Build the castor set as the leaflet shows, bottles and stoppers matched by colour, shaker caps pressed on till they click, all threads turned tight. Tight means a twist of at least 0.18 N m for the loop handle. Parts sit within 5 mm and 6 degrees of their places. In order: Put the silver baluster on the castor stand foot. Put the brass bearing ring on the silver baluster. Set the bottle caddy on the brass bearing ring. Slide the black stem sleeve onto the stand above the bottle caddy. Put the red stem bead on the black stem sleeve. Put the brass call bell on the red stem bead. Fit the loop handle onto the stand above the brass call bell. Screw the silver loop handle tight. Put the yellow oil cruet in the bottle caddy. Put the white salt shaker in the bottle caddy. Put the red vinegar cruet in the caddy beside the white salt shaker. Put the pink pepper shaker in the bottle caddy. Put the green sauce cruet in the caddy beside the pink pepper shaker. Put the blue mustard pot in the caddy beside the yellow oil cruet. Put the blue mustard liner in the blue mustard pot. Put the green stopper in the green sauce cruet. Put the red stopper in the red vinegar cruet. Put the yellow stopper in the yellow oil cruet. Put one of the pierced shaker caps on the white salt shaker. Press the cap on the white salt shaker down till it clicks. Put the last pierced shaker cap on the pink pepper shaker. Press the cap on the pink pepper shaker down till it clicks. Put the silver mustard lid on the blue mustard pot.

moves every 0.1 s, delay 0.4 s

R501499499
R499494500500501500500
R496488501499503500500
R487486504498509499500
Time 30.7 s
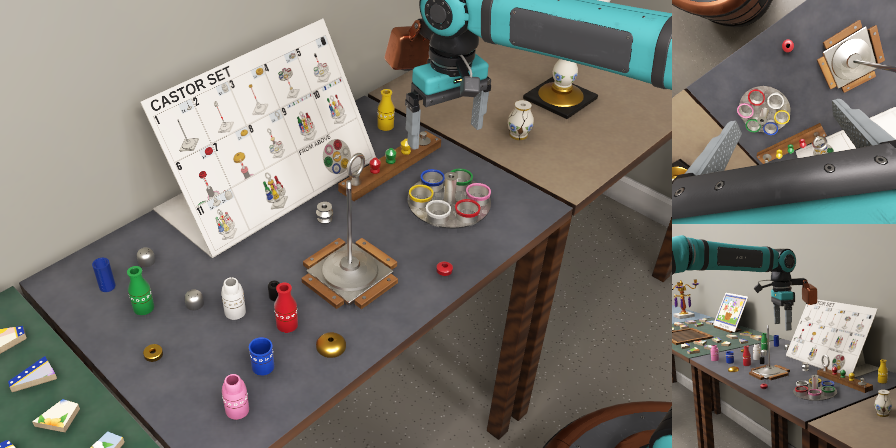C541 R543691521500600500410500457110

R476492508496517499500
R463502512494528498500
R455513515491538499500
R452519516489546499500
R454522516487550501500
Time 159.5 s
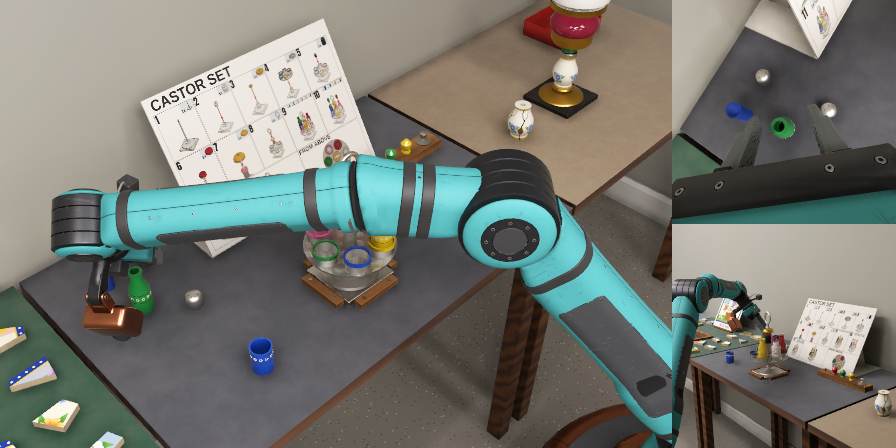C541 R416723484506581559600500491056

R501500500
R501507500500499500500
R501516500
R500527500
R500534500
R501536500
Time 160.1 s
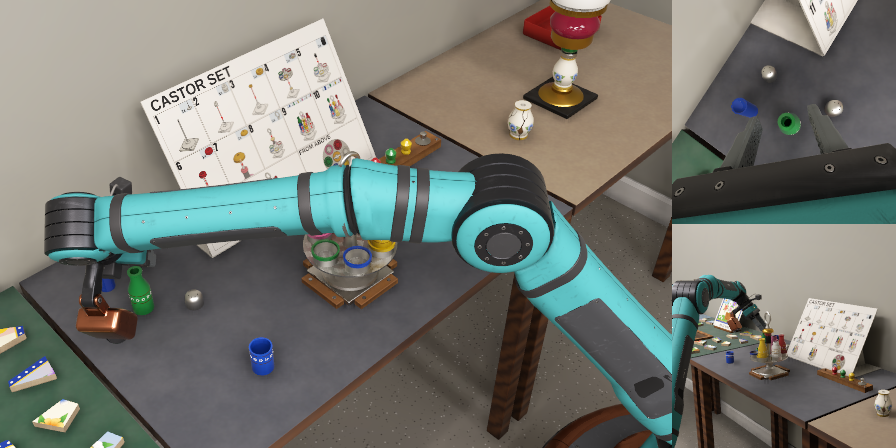C541 R415723484505581559600500491056

R501532500
R502524500
R501515499
R501507499
R501502499500500501493
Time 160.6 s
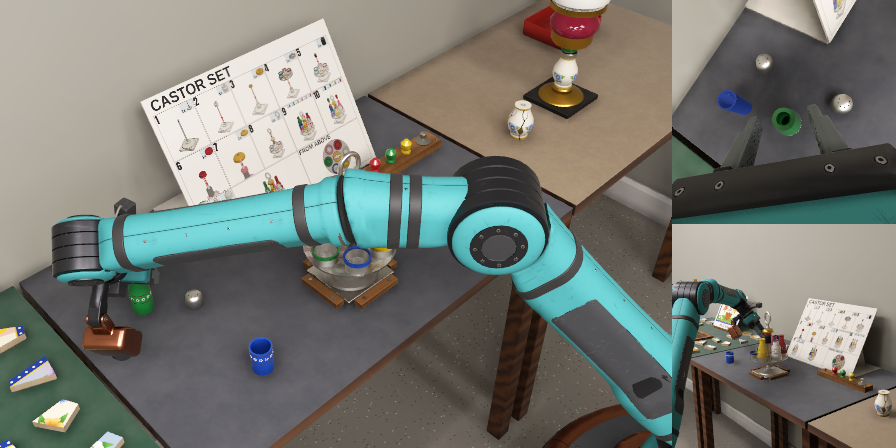C541 R415736485505581559600500492056

hold
R501498500500500500493
R501497500499500500493
R501498500500500500493
R501498500500500500493
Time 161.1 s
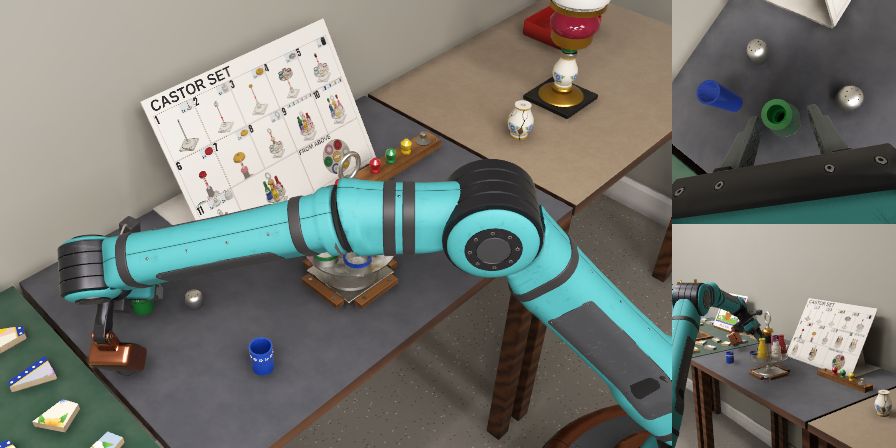C541 R415742484504581559600501492049

R501498499500500500493
R501498499500500500493
hold
R501498500500500500493
R502497500
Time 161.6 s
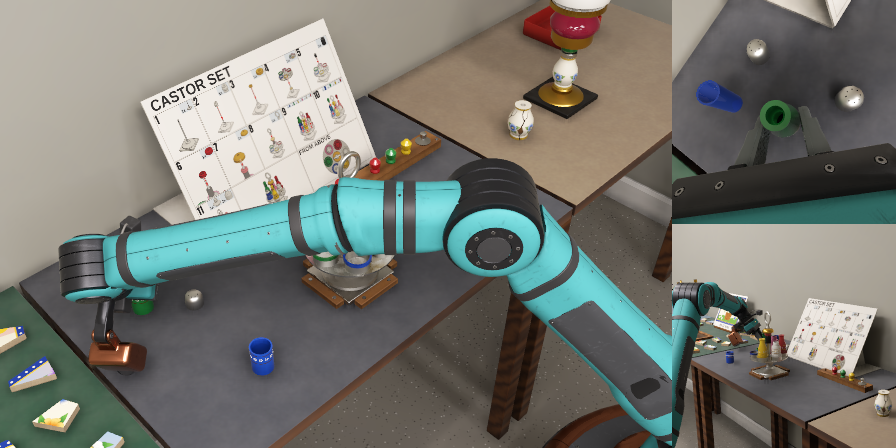C541 R415742485505581559600500492035

R505490500
R511481500
R525472502
R541467504
R557465505
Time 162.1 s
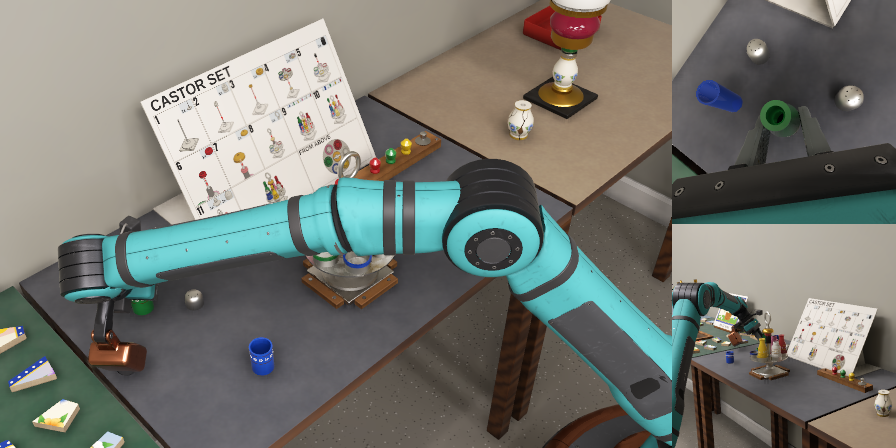C541 R415741485505581559600500492035

R566465506
R571468506
R572470506
R573472506
R574474506
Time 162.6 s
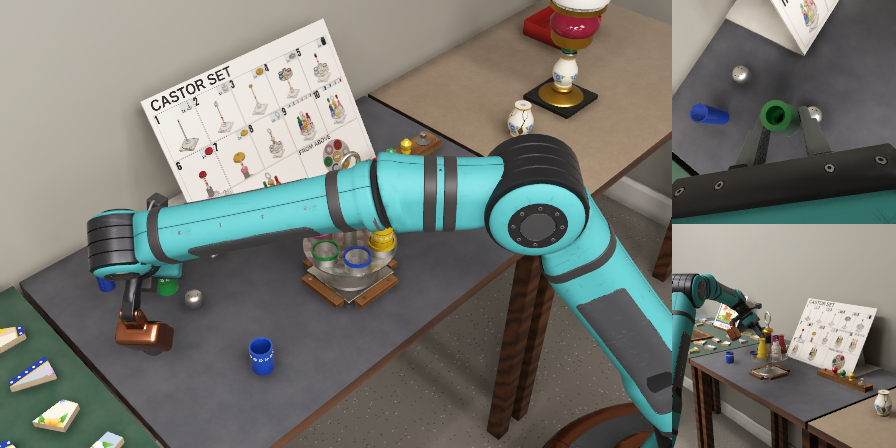C541 R433729486504581559600500492035

R574476507
R574479507
R567484506
R558490504
R542496503
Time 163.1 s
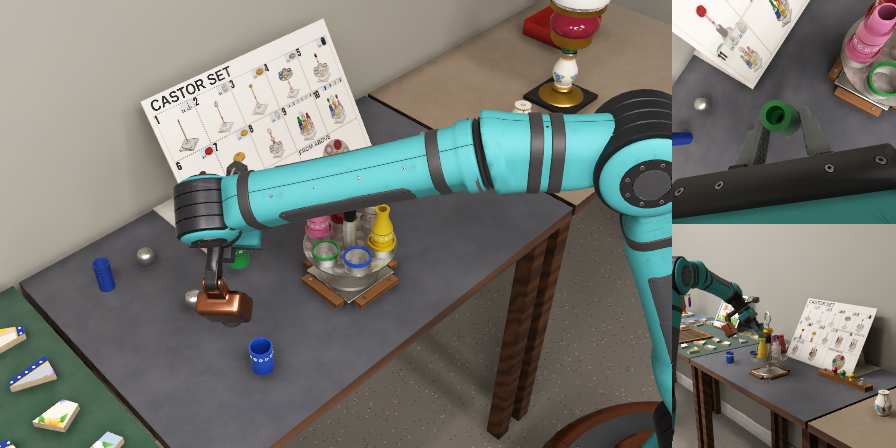C541 R464718489504581559600500492035

R529500502
R516501501
hold
hold
hold
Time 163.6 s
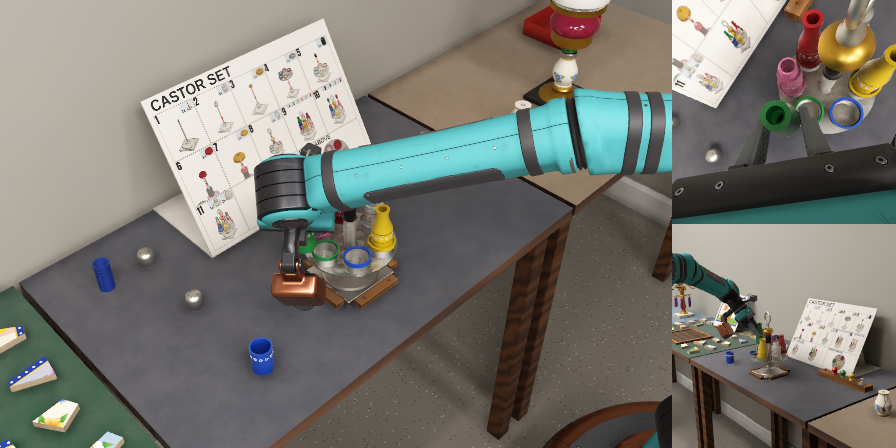C541 R486714491504581559600500492035

R509499503
R516500506
R517502507
R511504504
R504507502
R501508500
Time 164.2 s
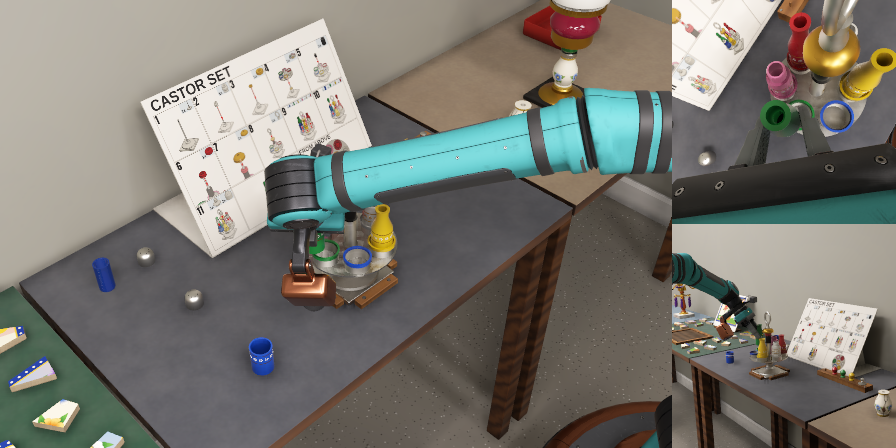C541 R489715492505581559600500492035

R501510500
R501513499
R502513500
R501511500
R501506500
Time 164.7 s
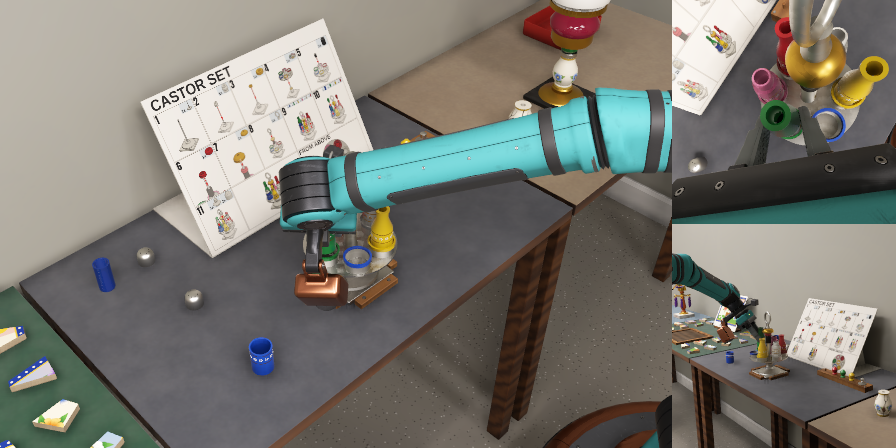C541 R493718493505581559600500492035

R501502499
hold
hold
hold
R501498500500500500510
